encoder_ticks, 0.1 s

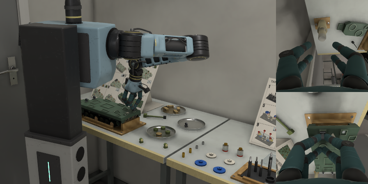R joints 85 52 -111 132 -112 62 102, 335 -107 886, 6 19 -98, -95 30 0, 0, tips 18 -6 131, 19 10 130, -19 6 131, -19 -6 131. L joints 79 44 -84 61 -98 99 -96, 531 365 937, -24 10 -97, -39 -92 0, 48, tips 19 32 131, 19 -32 131, -19 -32 131, -19 31 131. Torso joints 737. Base. Camera -1081 -774 1449, 87 39 -30, 41 -91 0
3013,2634,784,3545,769,2758,3211,0,18,-6,131,19,10,130,-19,6,131,-19,-6,131,2943,2547,1090,2746,935,3173,961,48,19,32,131,19,-32,131,-19,-32,131,-19,31,131,737,0,0,2048

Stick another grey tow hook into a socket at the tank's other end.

3012,2608,783,3532,774,2780,3223,0,18,-3,130,19,4,128,-19,0,128,-19,0,128,2943,2549,1090,2748,935,3174,962,48,19,32,131,19,-32,132,-19,-32,131,-19,31,131,737,0,0,2048
